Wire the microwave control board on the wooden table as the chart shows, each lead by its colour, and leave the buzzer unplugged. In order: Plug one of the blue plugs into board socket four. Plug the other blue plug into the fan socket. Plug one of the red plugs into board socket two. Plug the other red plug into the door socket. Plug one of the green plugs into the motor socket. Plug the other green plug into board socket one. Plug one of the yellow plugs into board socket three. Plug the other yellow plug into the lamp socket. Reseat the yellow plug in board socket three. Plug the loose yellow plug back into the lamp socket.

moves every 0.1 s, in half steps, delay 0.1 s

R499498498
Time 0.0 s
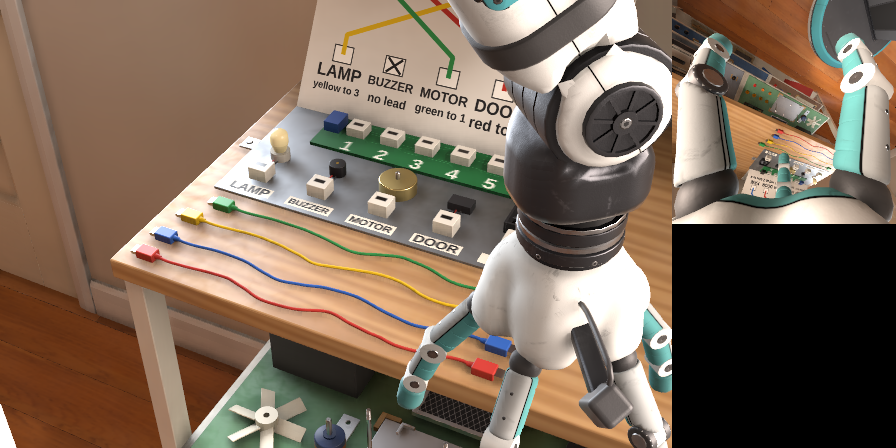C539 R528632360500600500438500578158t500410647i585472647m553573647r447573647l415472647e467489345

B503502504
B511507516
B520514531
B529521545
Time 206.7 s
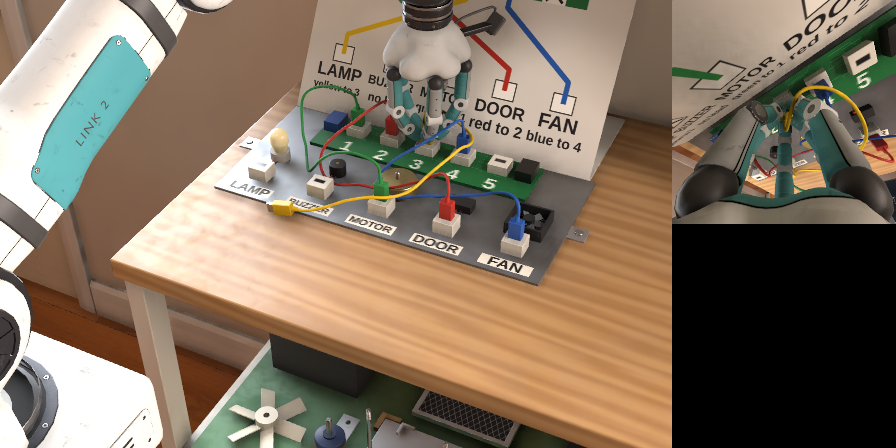C539 R521681523500600500454500411009t500490648i515497650m507512647r493512647l488497648e464584445

hold
R498504496
R500494496
R501492497
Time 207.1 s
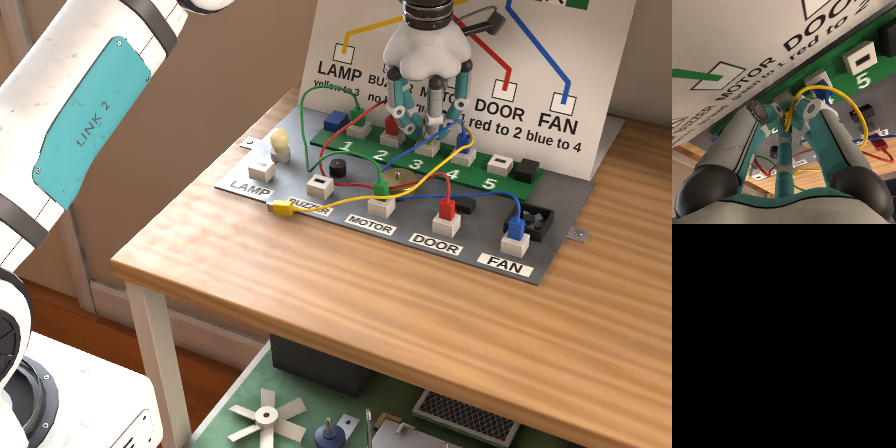C539 R521681523500600500454500411009t500490648i515497650m507512647r493512648l488497648e465584445

hold
hold
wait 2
R499490498
hold
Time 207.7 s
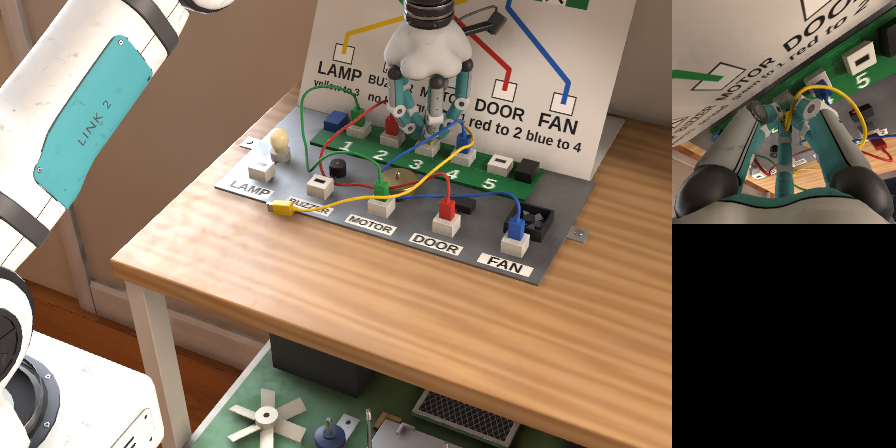C539 R521681523499600500454500411009t500490648i515497650m507512648r493512648l488497648e465584445

R499490498
hold
hold
hold
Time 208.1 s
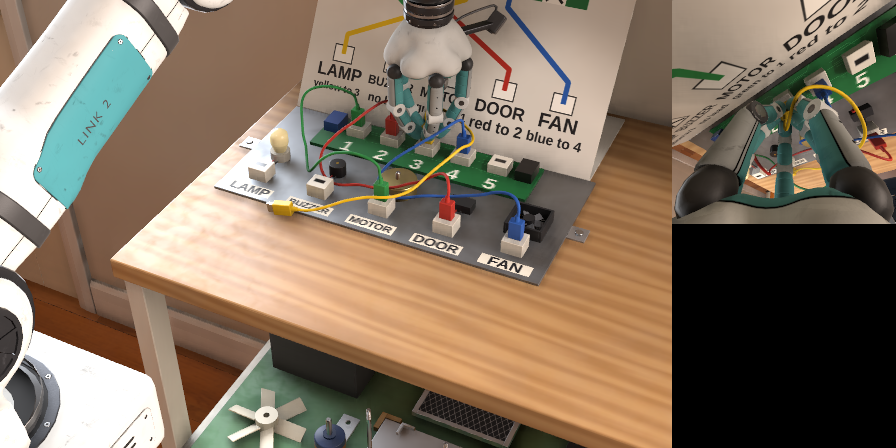C539 R521681523500600500454500411009t500490648i515497650m507512648r493512648l488497648e464584445

R499490498
hold
hold
hold
R499488498
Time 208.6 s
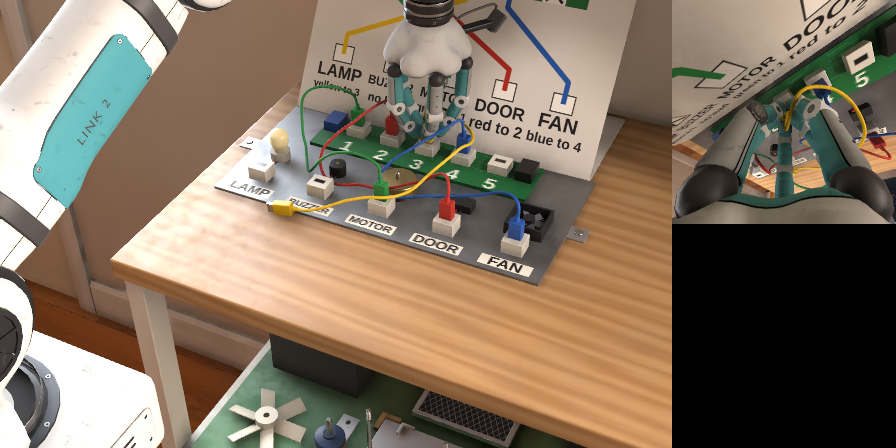C539 R521680523500600500454500411009t500490648i515497650m507512648r493512648l488497648e464584445

R499484498
R499482498
R498488496
R500488496
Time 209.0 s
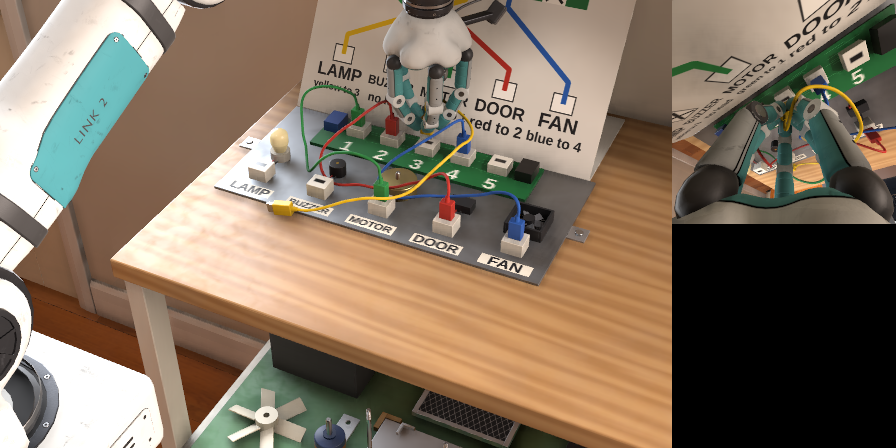C539 R521677523500600500454500411009t500490648i515497650m507512648r493512648l488497648e464583445

R501484497
R501488497
hold
hold
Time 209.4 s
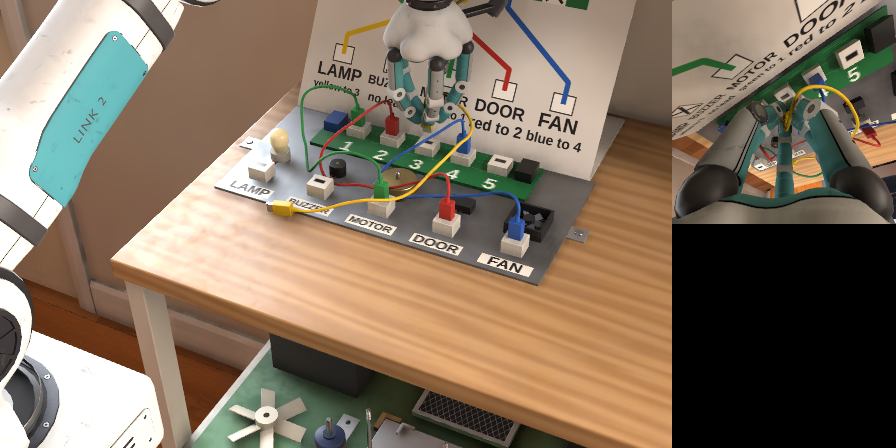C539 R521675523500600500454500411009t500490648i515497650m507512648r493512648l488497648e464582444

hold
hold
R499500498
R499502498
R499502498
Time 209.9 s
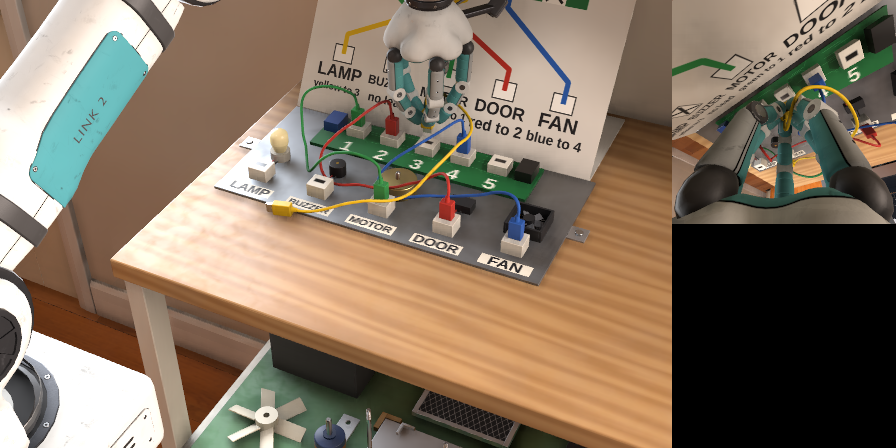C539 R521675523500600500454500411009t500490648i515497650m507512648r493512648l488497648e464582444

hold
hold
hold
hold
R499504498
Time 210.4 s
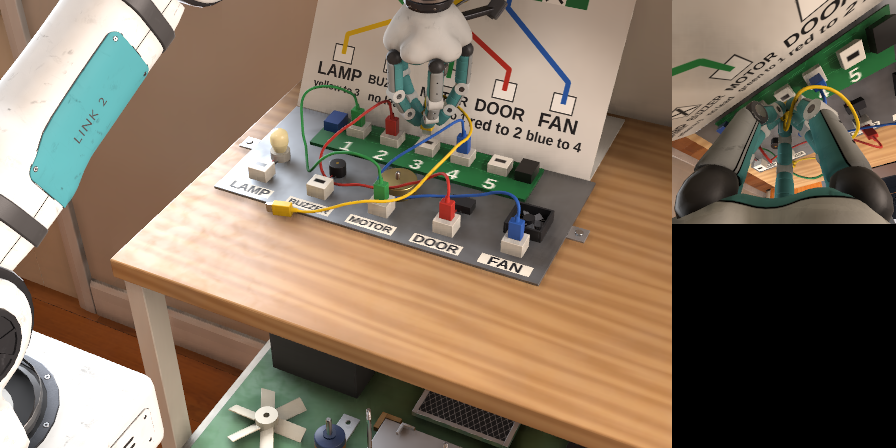C539 R521676523500600500454500411009t500490648i515497650m507512648r493512648l488497648e464582444

R498510496
R498512496
R501510497
R501508497
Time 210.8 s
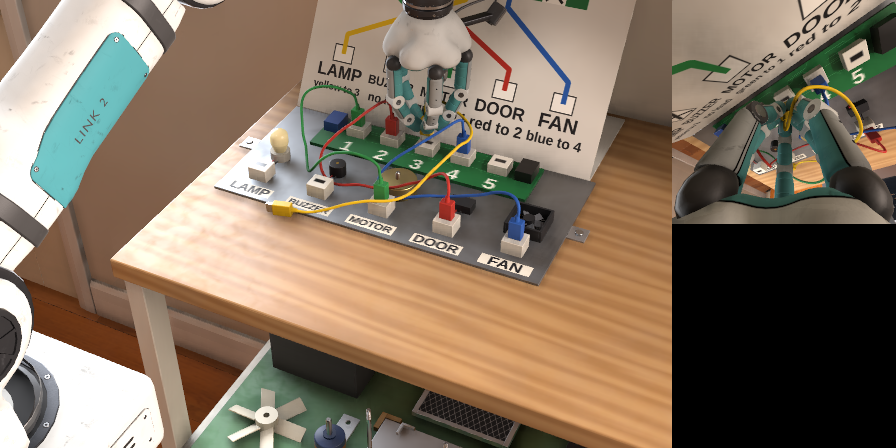C539 R521678523500600500454500411009t500490648i515497650m507512648r493512648l488497648e464583445

R499506498
R499506498
R499508498
hold
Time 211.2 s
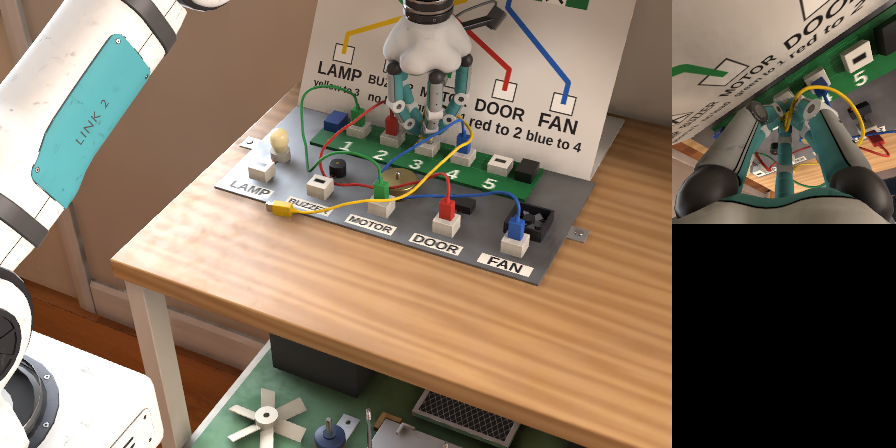C539 R521679523500600500454500411009t500490648i515497650m507512648r493512648l488497648e464583445

hold
hold
hold
R500510496
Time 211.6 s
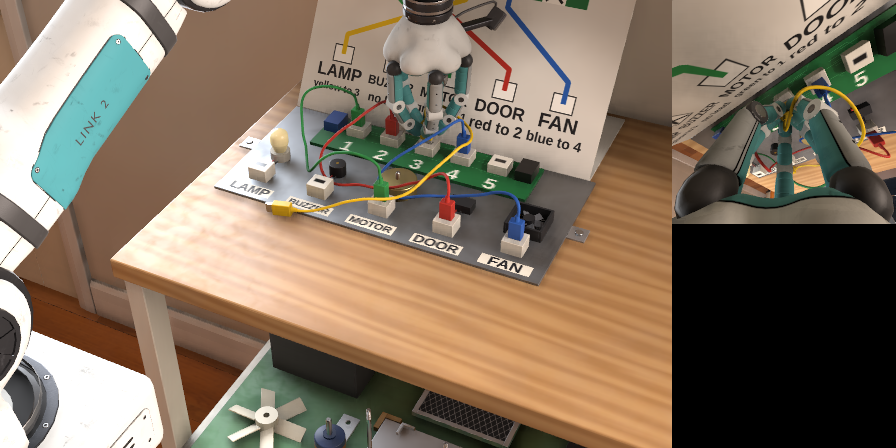C539 R521679523500600500454500411009t500490648i515497650m507512647r493512648l488497648e464584445

R500514496
R500518496
R500520496
R498520496
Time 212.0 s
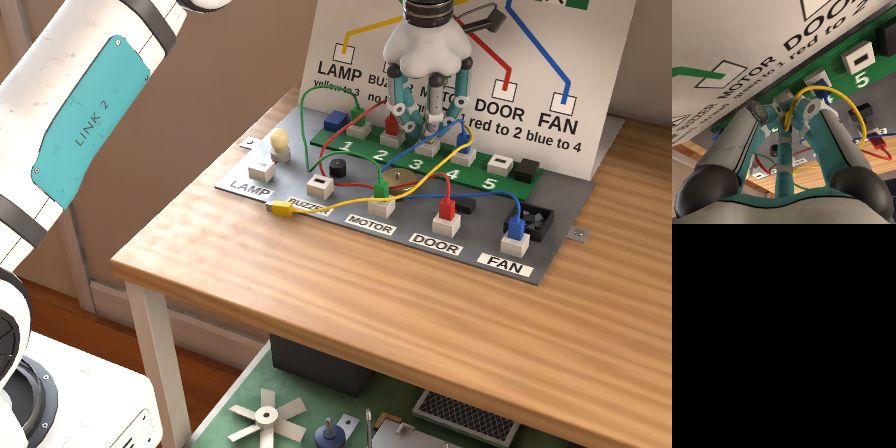C539 R521681523500600500454500411009t500490648i515497650m507512647r493512648l488497648e464584445

hold
R497512495
hold
R498510496
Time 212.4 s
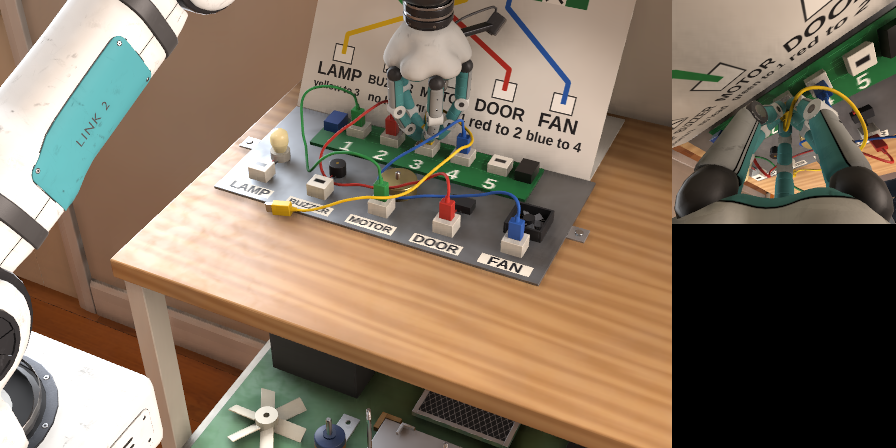C539 R521681523500600500454500411009t500490648i515497650m507512647r493512647l488497648e465584445

R498502496
R498494496
R499492498
hold
hold
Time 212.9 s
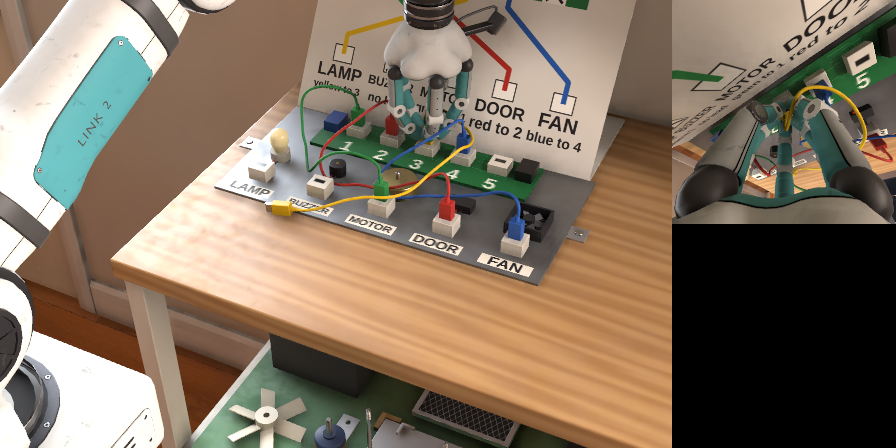C539 R521681523499600500454500411009t500490648i515497650m507512647r493512648l488497648e465584445

Rt500491499i507498500m504506500r496506500l493498500
hold
Rt500491499
Rt500490499i507498501m504505500r496505500l493498500
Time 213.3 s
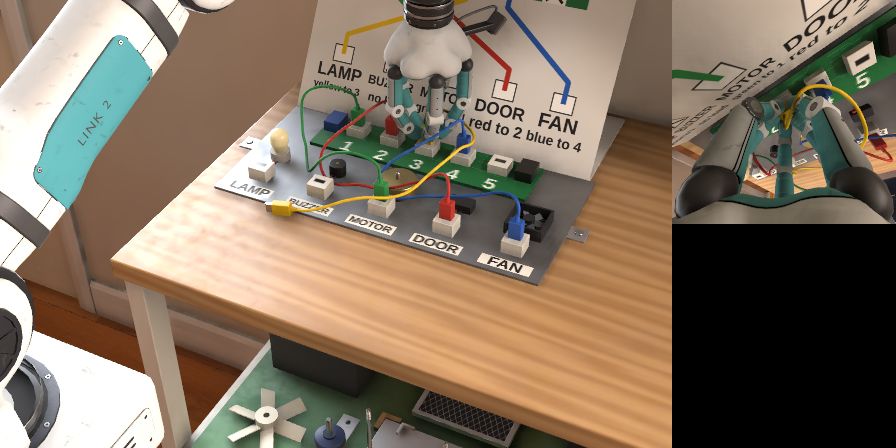C539 R521680523500600500454500411016t500485647i519496649m509514647r492514647l485496647e464584445

Rt500490498i504497499m505506500r495505500l494497500
Rt500488500i504497499m504504500l494497500
Rt500490501i503497499m503503500l495497500
Rt500494501i501499498r498501500l497499499
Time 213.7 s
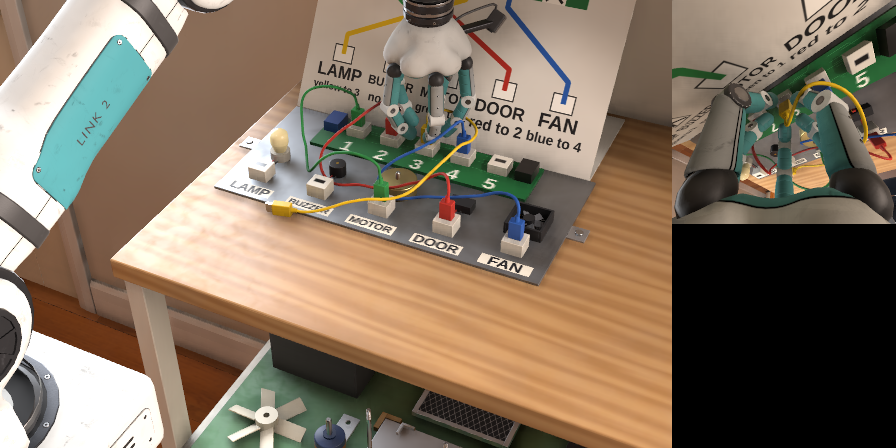C539 R521680523500600500454500411034t500473646i524493649m514520647r487520647l478493647e464584445

Rl498499499
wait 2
Ri501499500
hold
R498490496
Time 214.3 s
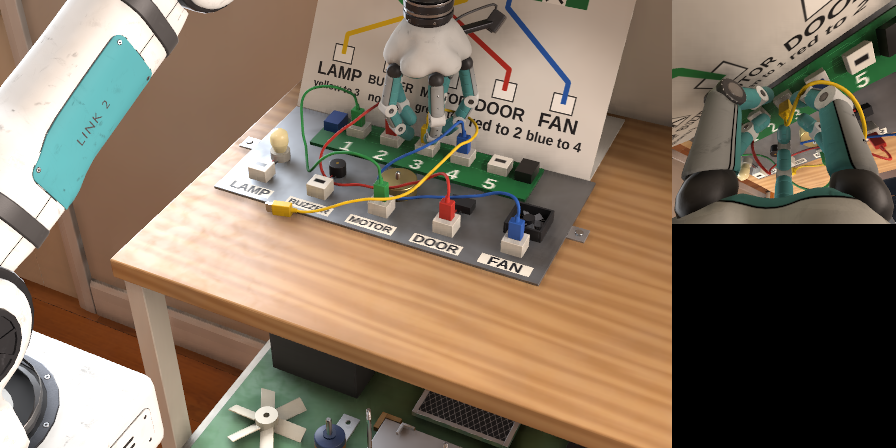C539 R521680523500600500454500411040t500467647i524492647m515521647r485521647l475492647e464584445

R497480495
R495470494502500499500
R495466494507500496500
R495462494521500487500
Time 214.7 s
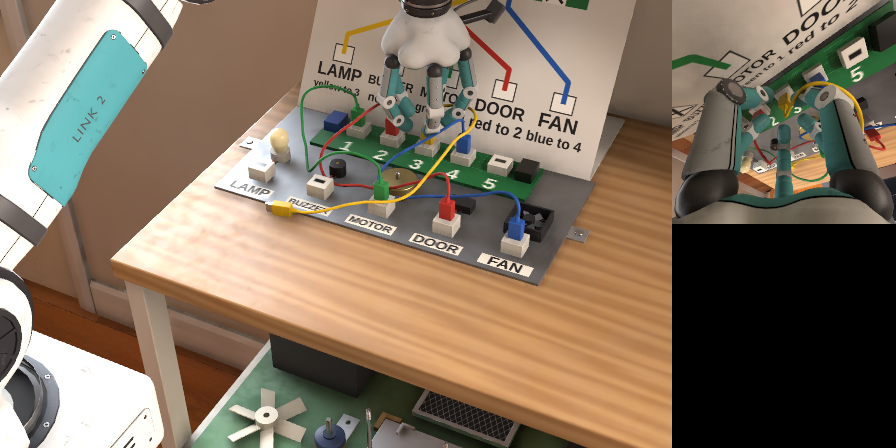C539 R520676523500600501454501411040t500467647i525492647m515521647r485521647l475492647e463581444

R494462492531500482500
R495474491525500487500
R499490494509500495500
R502500499
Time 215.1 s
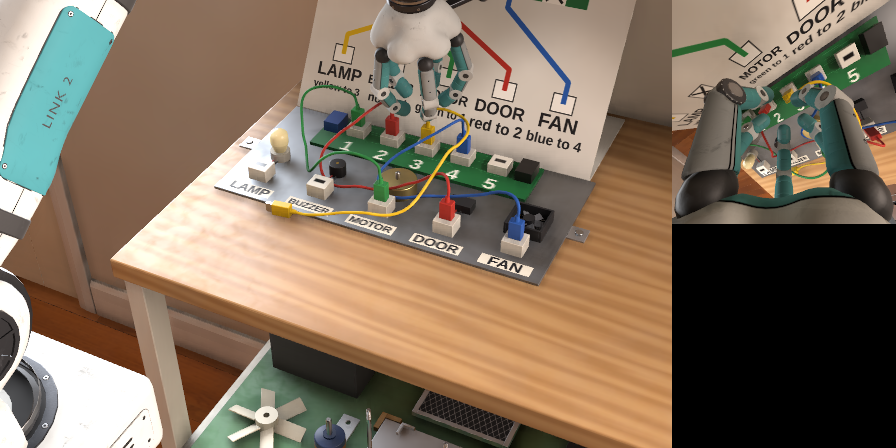C539 R519670522510598518455521413041t500467647i525492647m515521647r485521647l475492647e458568436

hold
R497498495
R487496484
R478496473
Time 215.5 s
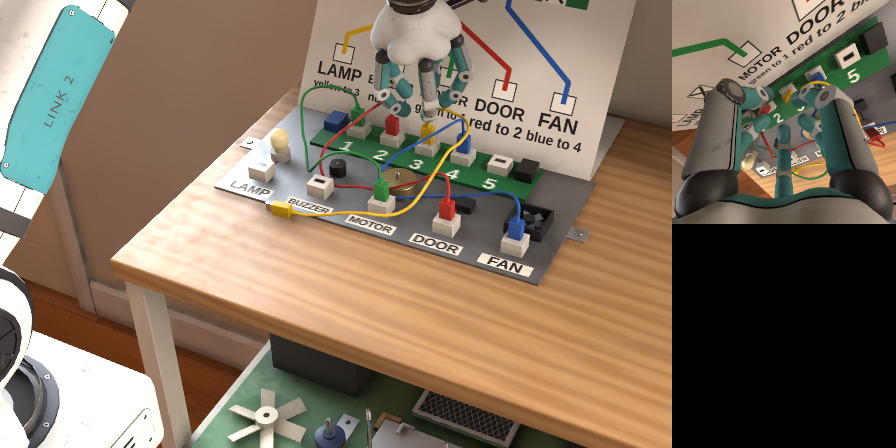C539 R519670522510598518455520413041t500467647i525492647m515521647r485521647l475492647e458568435

R465496462
R453496456500496500500
R453492461498478496500
R455486469494456492500
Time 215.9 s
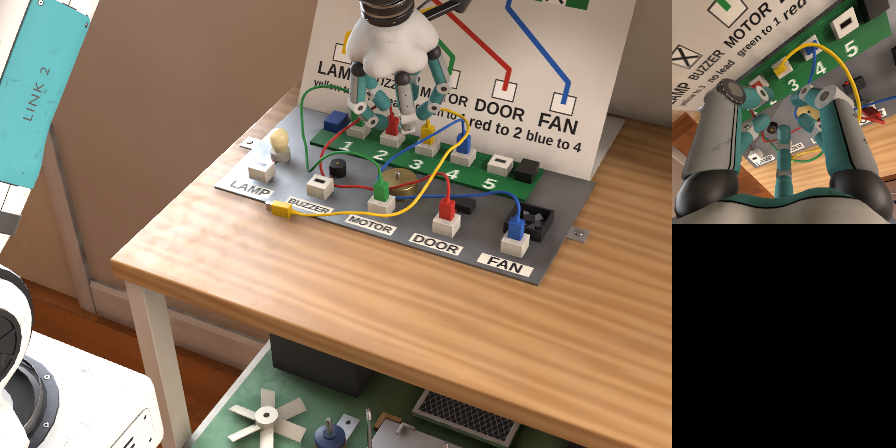C539 R511669514510598518458521412041t500467647i525492647m515521647r485521647l475492647e453561430

R448474468491442491500
R440466465489436492500
R432470463483432497500
R424484465475428504500
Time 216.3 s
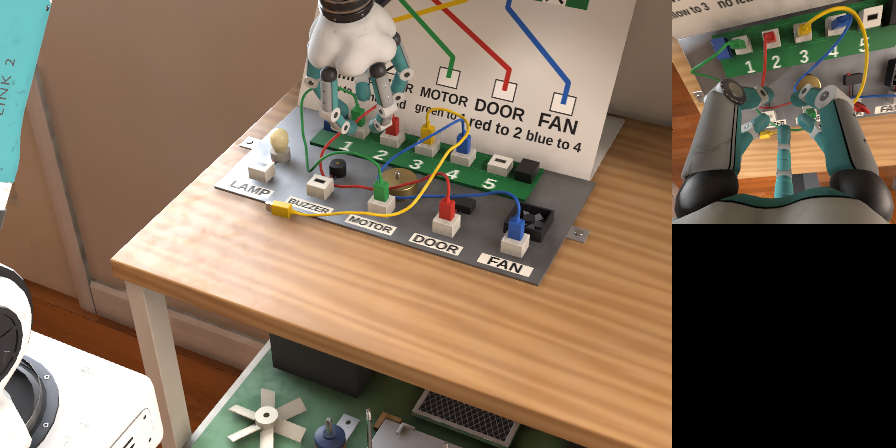C539 R499664507509598516502516401041t500467647i525492647m515521647r485521647l475492647e445553423

R423498463474428506500
R426510459477430507500
R437524460487434505500
R452538466495440503500
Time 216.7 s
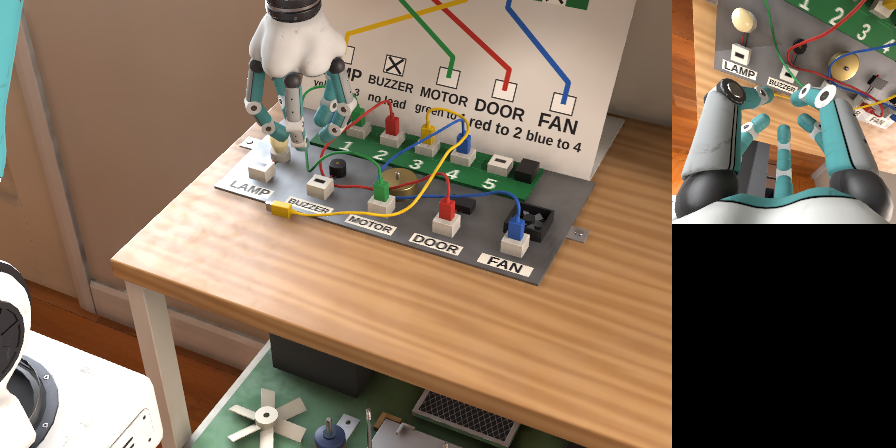C539 R482665498501600501554500416041t500467647i525492647m515521647r485521647l475492647e440550420

R469546475499456503500
R483544484499474503500
R493528490
R497508495500498500500
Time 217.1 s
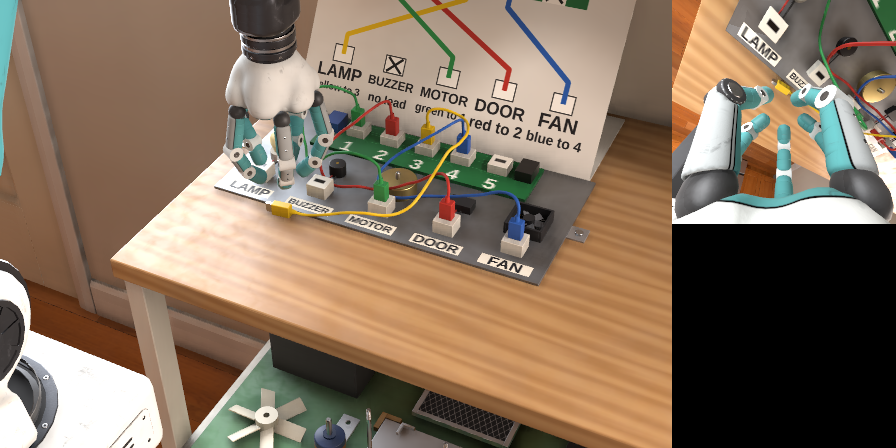C539 R476674493500600499576500435041t500467647i525492647m515521647r485521647l475492647e439550421

hold
hold
R502506499491488505500
R503514501481476507500
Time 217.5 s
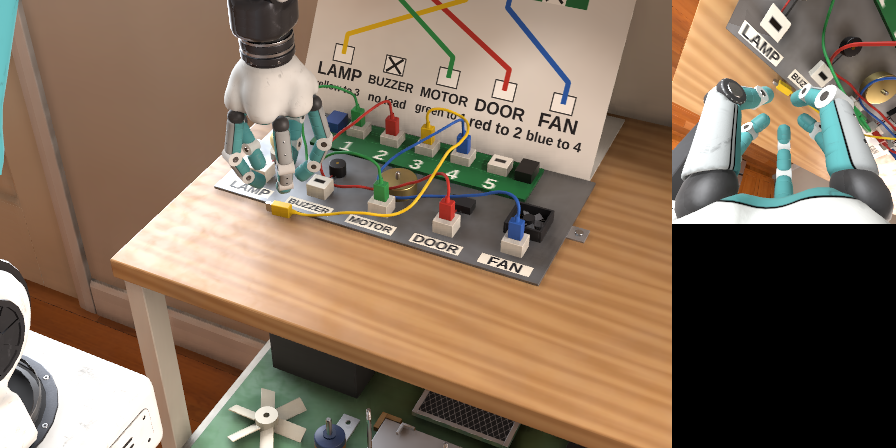C539 R476675493500600499577499436041t500467647i525492647m515521647r485521647l475492647e438550421

R504518503477472507500
R501516502477472507500
R501514502478472509500
R503516501478474509500
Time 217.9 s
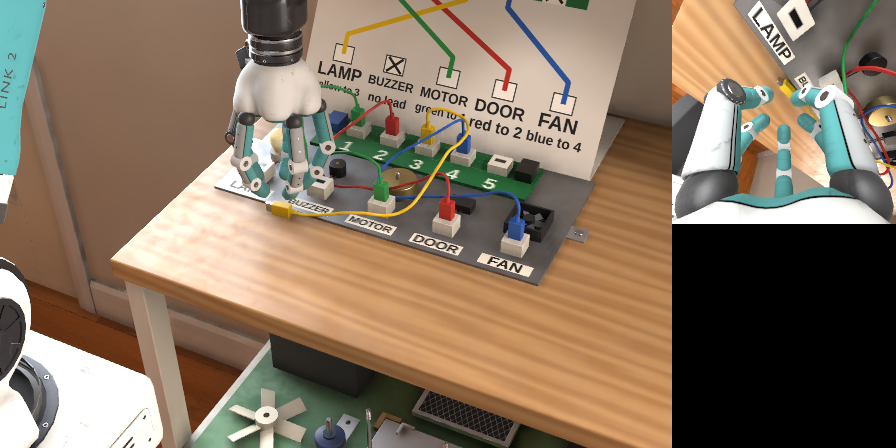C539 R476679493496598481589495454041t500467647i525492647m515521647r485521647l475492647e442556430

R502524499487484505500
R501528497
R500524496500500500500
R500518496
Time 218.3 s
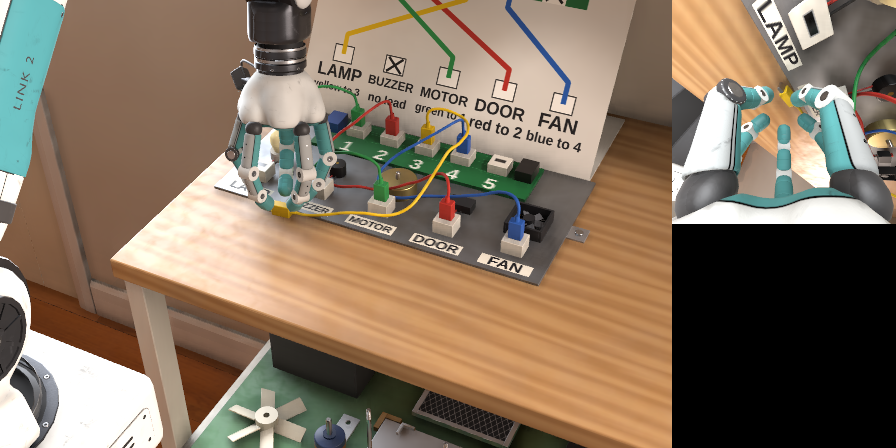C539 R476684493495596472593494464041t500467647i525492647m515521647r485521647l475492647e444562437

R498508492
R496502488
R495498485
R495498485
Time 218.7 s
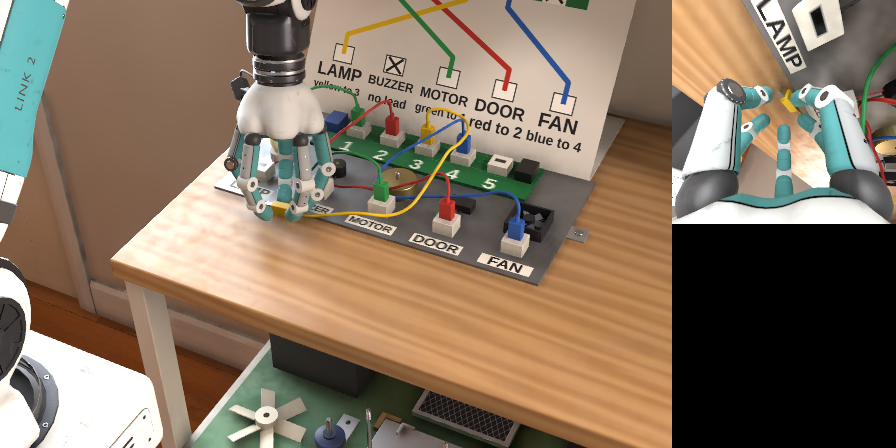C539 R475686492495596472593494463041t500467647i525492647m515521647r485521647l475492647e444563437

R495496487
R495494487
R495494487
R495492487
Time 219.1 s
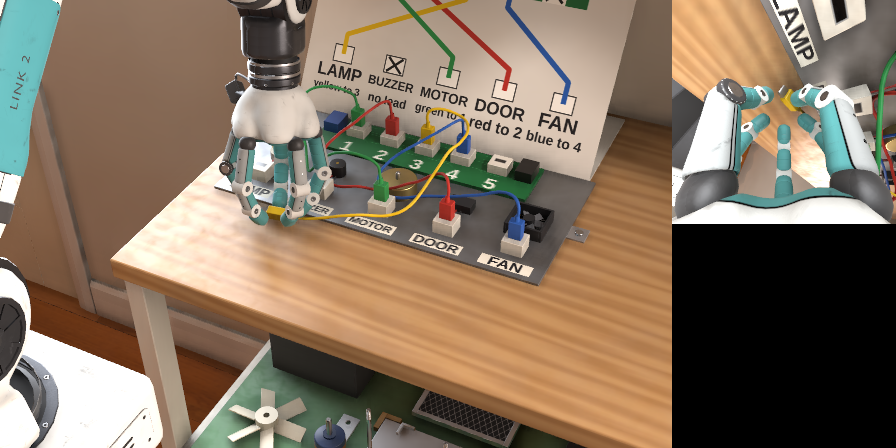C539 R474686489495596472593494463041t500467647i525492647m515521647r485521647l475492647e443560435

R497492486
R497494486
R495496487
R496494488502500499500
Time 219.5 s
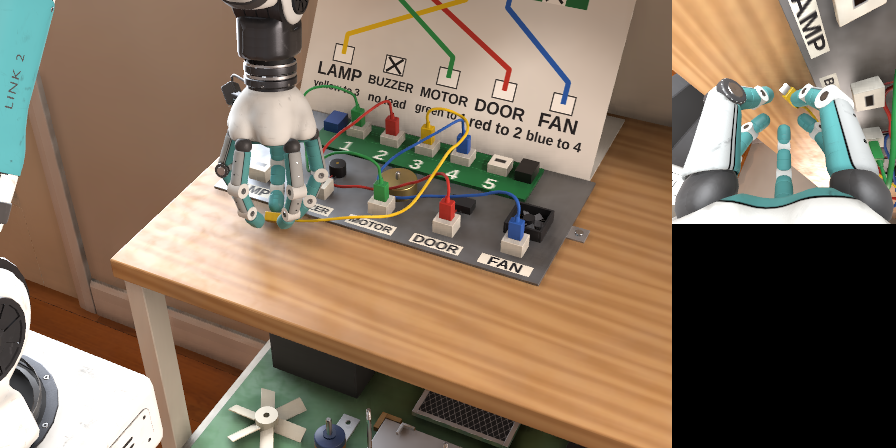C539 R473685487495596472593494463041t500467647i525492647m515521647r485521647l475492647e443559433

R503486496516500496500
R509476504531500495500
R511472508535502494500
R512474510533502494500
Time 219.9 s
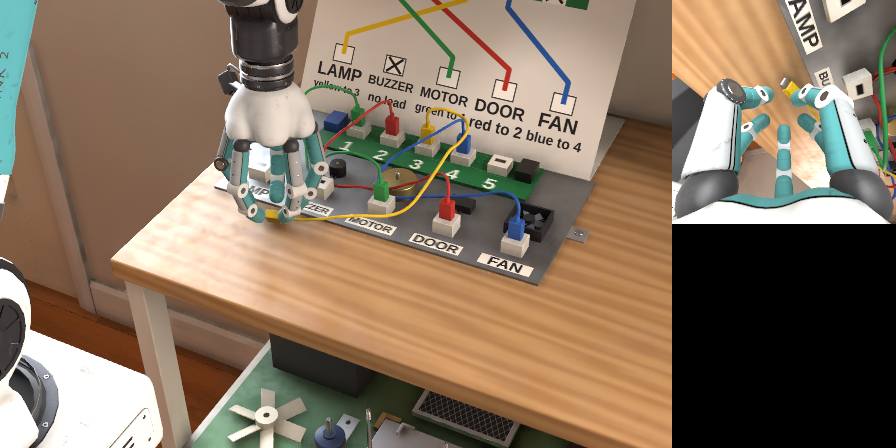C539 R474681487498599487593497462041t500467647i525492647m515521647r485521647l475492647e441554427

R507484505521500496500
R504494500508500498500
hold
hold
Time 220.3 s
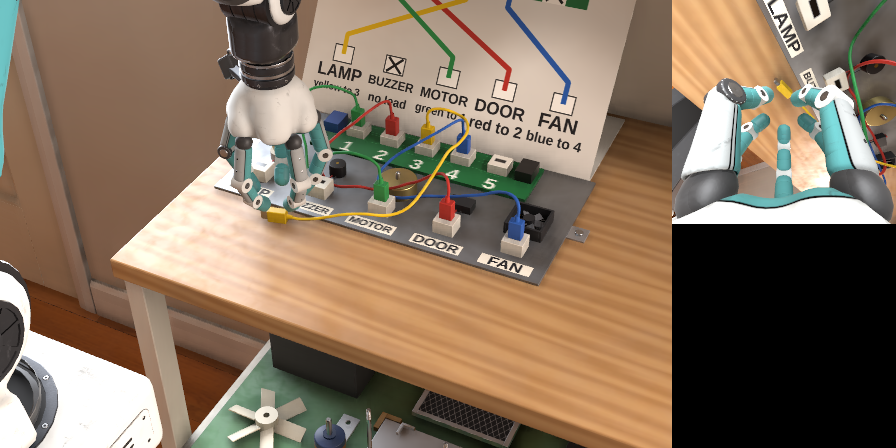C539 R475679489500600500592500462041t500467647i525492647m515521647r485521647l475492647e439550420

R497504499489496501500
R497508504479490504500
R499510507475488504500
R500510504475488504500
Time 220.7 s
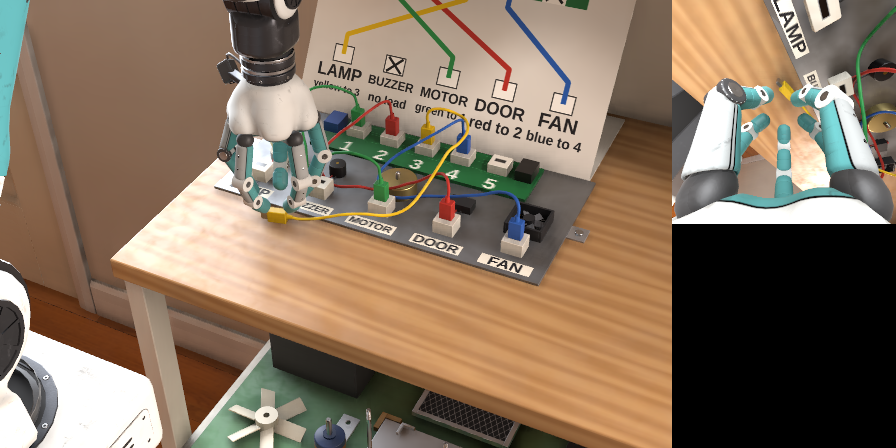C539 R475680490499599489594497466041t500467647i525492647m515521647r485521647l475492647e440552424

R497510504477488503500
R499510503479490502500
R499516503485494501500
R500520500
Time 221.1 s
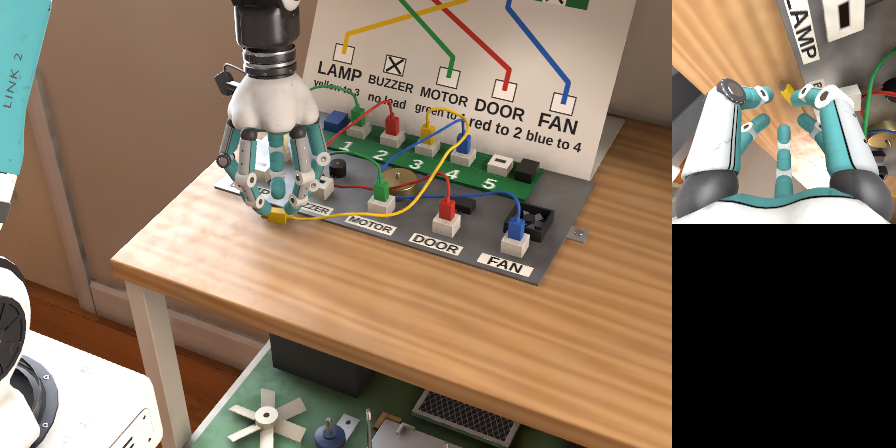C539 R475683490499596472597494475041t500467647i525492647m515521647r485521647l475492647e442559434

R500516496
R500510496
R501502493
R499498489
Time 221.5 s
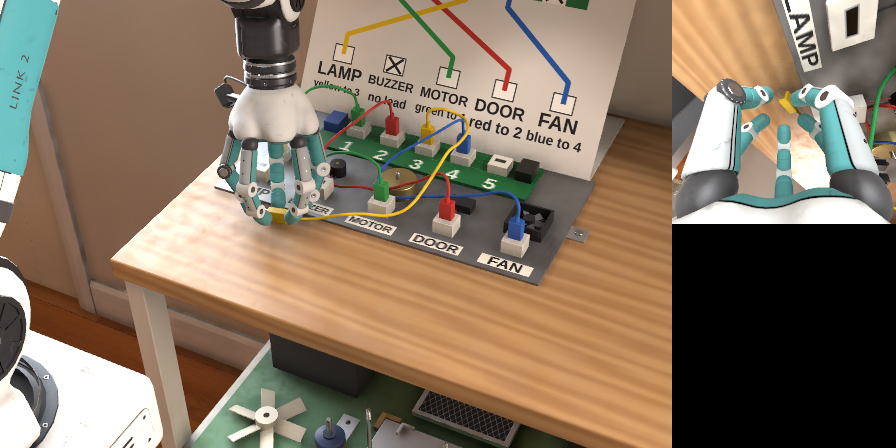C539 R474686490499596471597493475041t500467647i525492647m515521647r485521647l475492647e443561436

R498494487
R498492487
R498492487
R496494488
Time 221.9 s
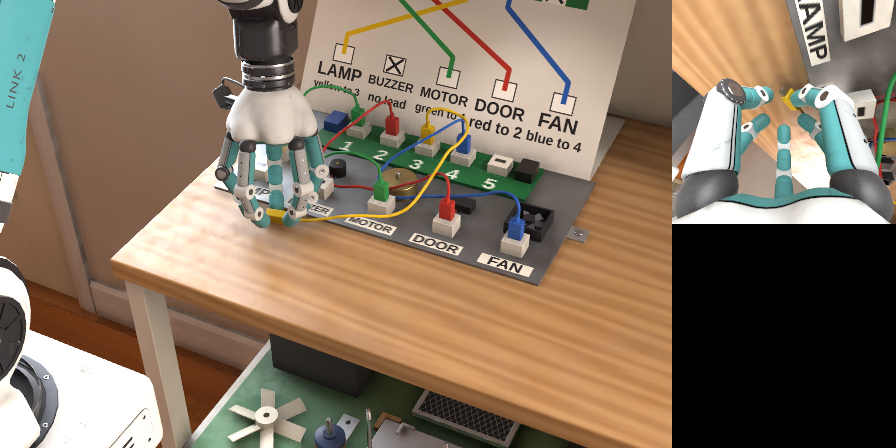C539 R474685488499596471597493475041t500467647i525492647m515521647r485521647l475492647e442560435

R495496487
R496498484
R499498485
R497500486
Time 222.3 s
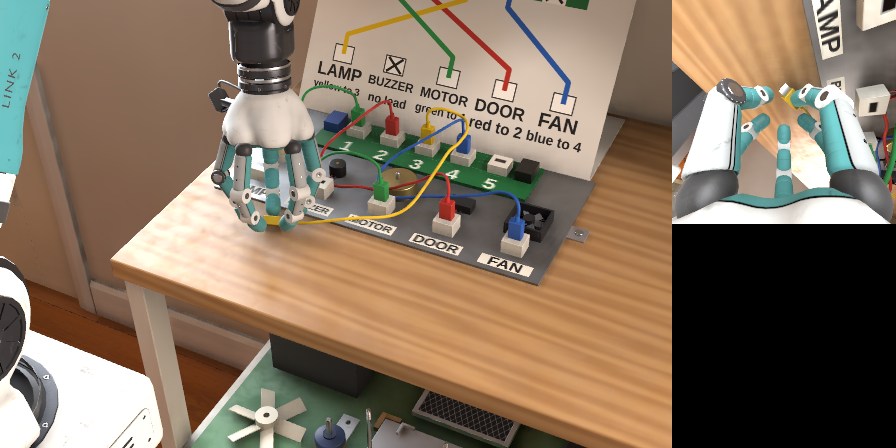C539 R473685485499596471597493475041t500467647i525492647m515521647r485521647l475492647e442558433

R496500484
R497500486
hold
Ri501500500
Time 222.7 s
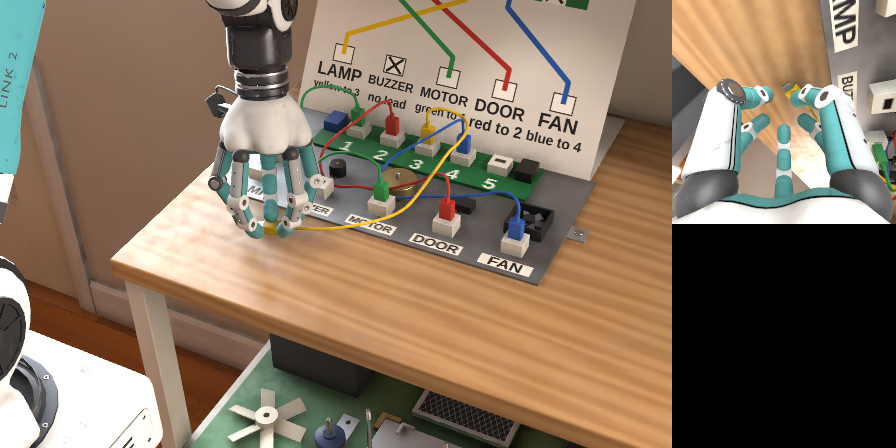C539 R473685483499596471597494475041t500467647i525492647m515521647r485521647l475492647e441557432

hold
Ri502500500
Ri502500501
R501494497
R501490497i502499502
R501486497i500500501
R501482497503500501500i499500500
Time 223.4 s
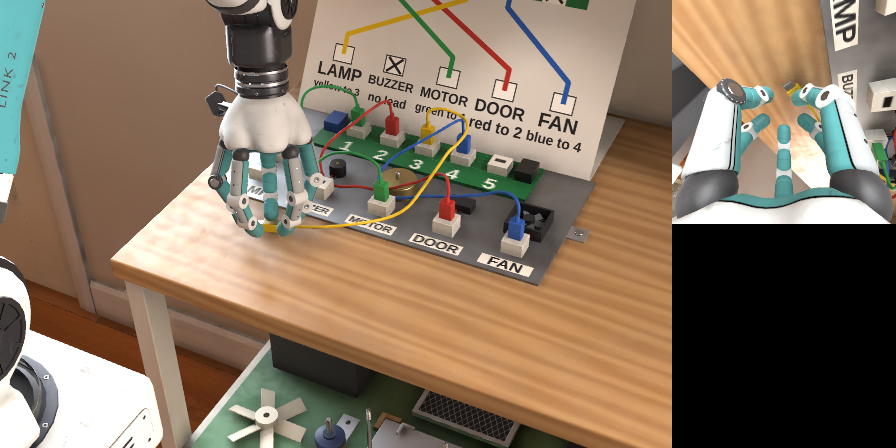C539 R473684483499596471597494475041t500467647i527492647m515521647r485521647l475492647e441557431

R504482504516500501500i498500499
R507484510530500498500
R511484512537500497500
R511484512535502498500
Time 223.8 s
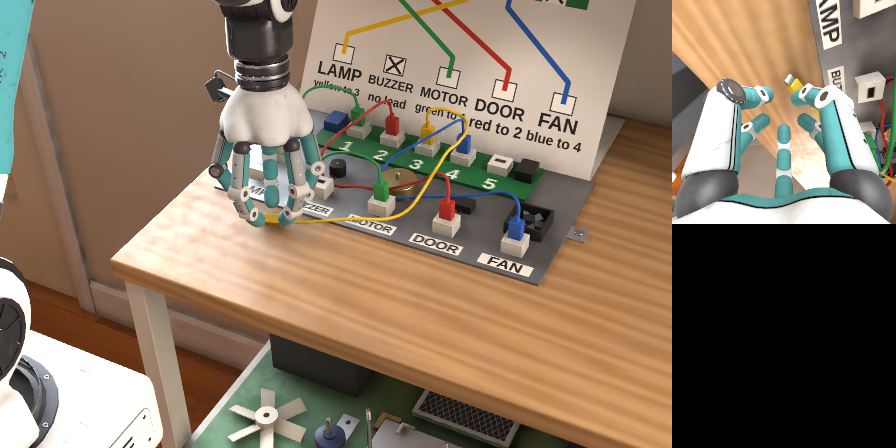C539 R473681485499599483597496475041t500467647i525492647m515521647r485521647l475492647e440553425

R506490508521502498500
R503496501
hold
hold
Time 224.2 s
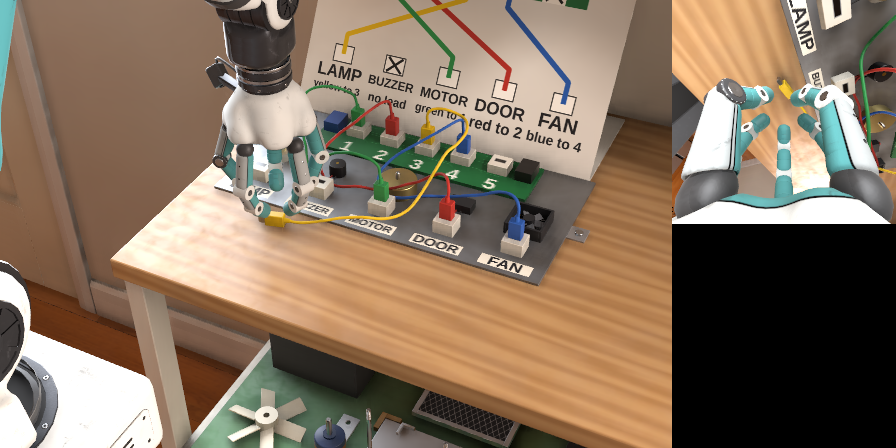C539 R475679487500600499596499474041t500467647i525492647m515521647r485521647l475492647e438550420

Ri494502501r496506499
hold
Ri494502500r496506499
Ri494502500r496505500
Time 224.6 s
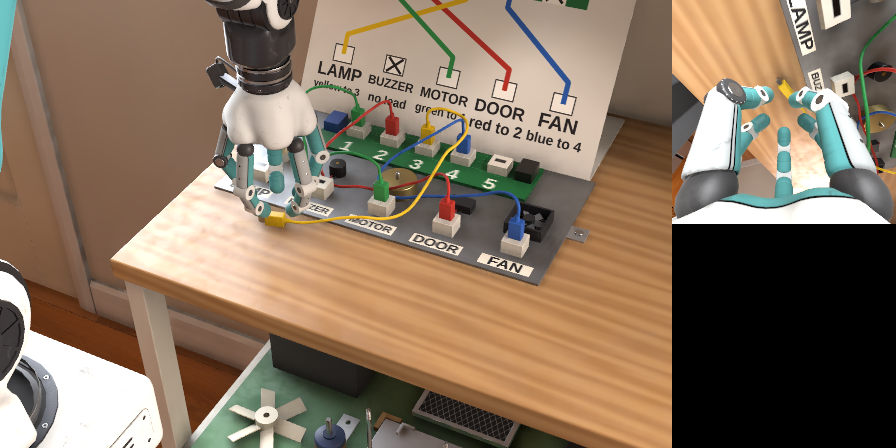C539 R475679487501600499596499474044t500467647i521493648m515521647r482525646l475492647e438550420

Ri494502500
Ri494502500
Ri493503499
Ri492503498
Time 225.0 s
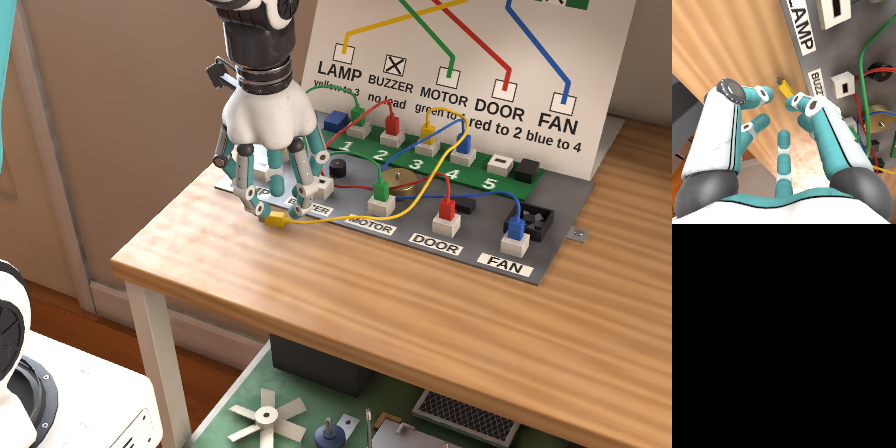C539 R475679487501600499596499474047t500467647i515495648m515521647r479529646l475492647e438550420

Ri492503497
Ri494502498
hold
hold
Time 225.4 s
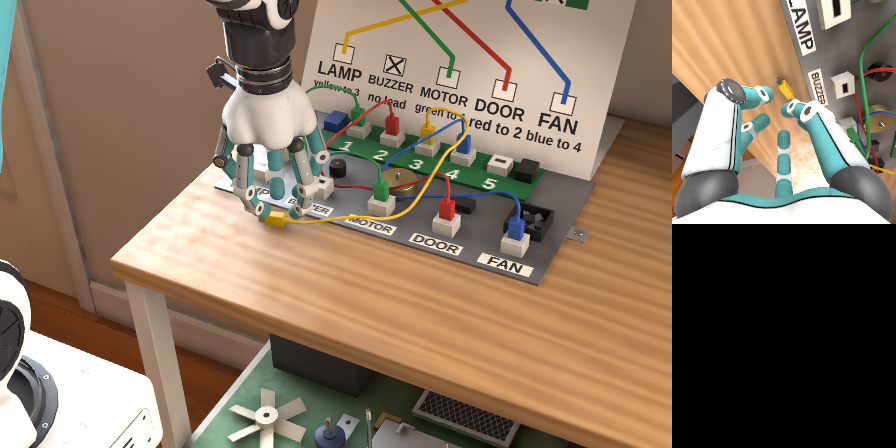C539 R475679487501600499596499474047t500467647i507498646m515521647r479529646l475492647e438550420

R502510508
R505520518502502499500
R505522524
R506522521499502498500
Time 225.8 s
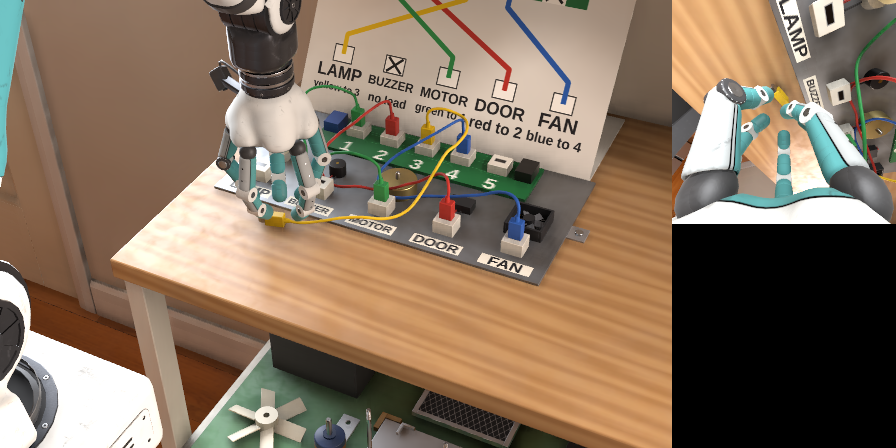C539 R475682490501600500596499473047t500467647i506498645m515521647r479529646l475492647e440551422

R504522512499502498500
R501520502
R500514496
R499508494
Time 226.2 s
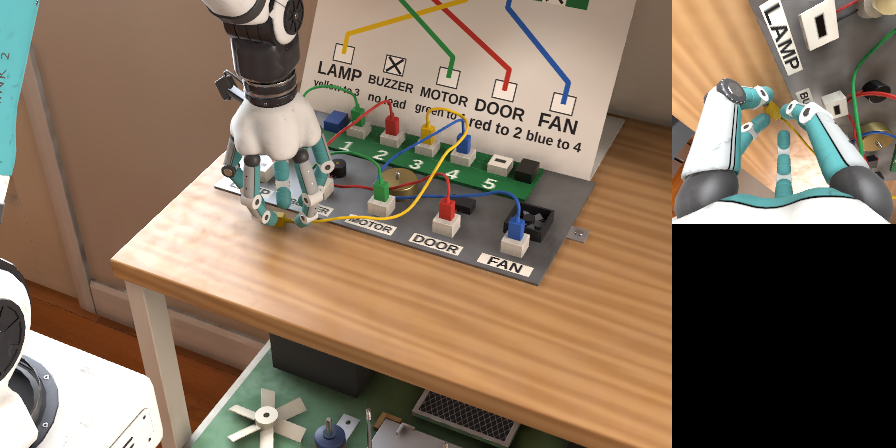C539 R476687493502600499596498472047t500467647i506498645m515521647r479529646l475492647e441554427

R498502492
R497498490
R498494487
R498492487
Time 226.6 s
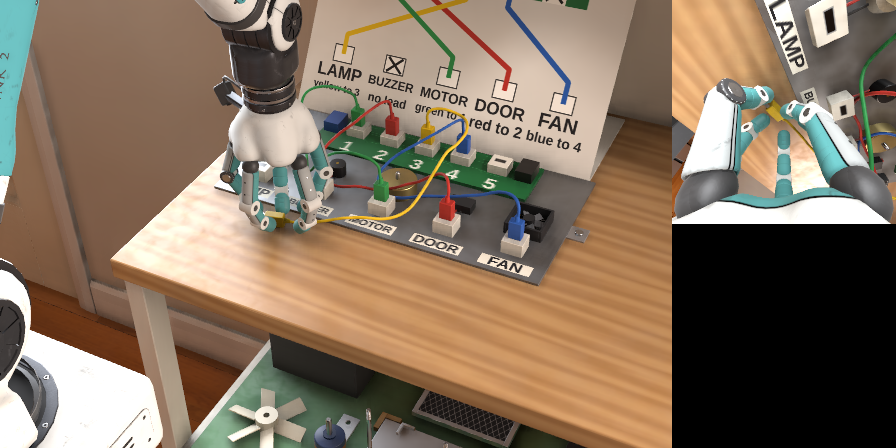C539 R475688491502600499596498472047t500467647i506498645m515521647r479529646l475492647e441554427

R498492487
R497494486
R499496485
R499498485
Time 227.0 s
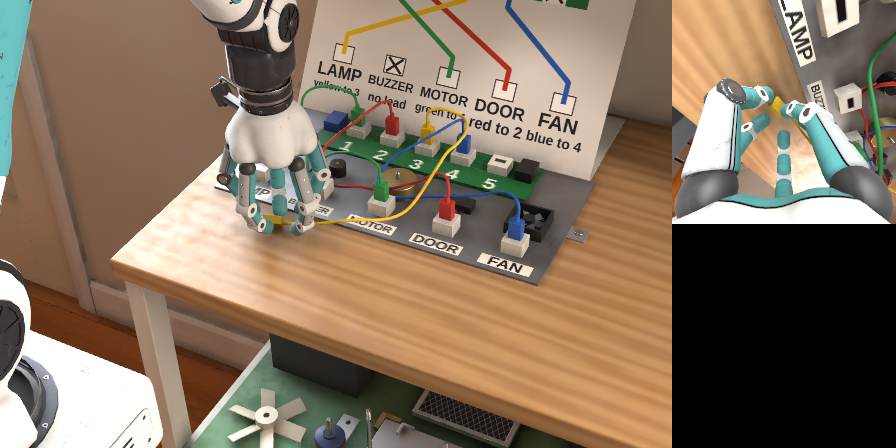C539 R475687489502600499596498472047t500467647i506498645m515521647r479529646l475492647e441553425

R497500486
R496500484
R497500486
R499500489
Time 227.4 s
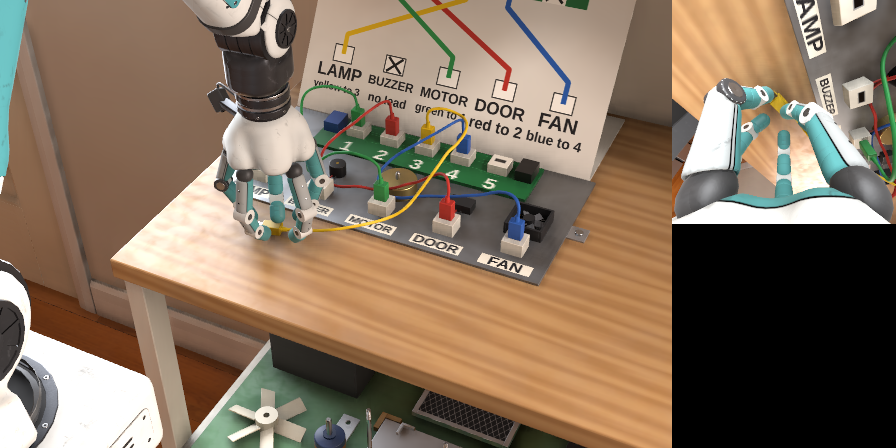C539 R474687486502600499596498472047t500467647i506498645m515521647r479529646l475492647e440552423

hold
hold
hold
R498498496500508496500i501499500
R498496496498514492500
